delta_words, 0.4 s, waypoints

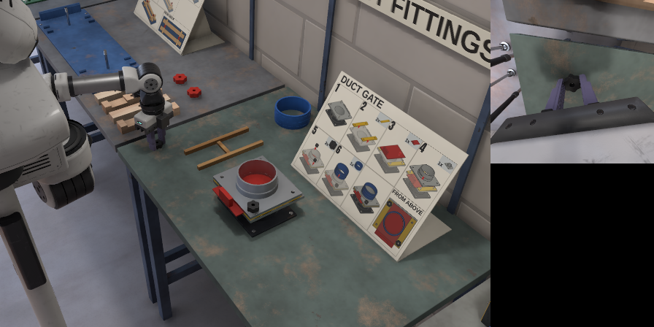R -254 1012 1281, 0 100 0, 59 0 81, 29. Base. Camera 1030, 0 65 76, 100 -1 0

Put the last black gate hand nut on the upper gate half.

R right 22 up 22 near 12 ccw 14 tipright 1 close 10 B500500500
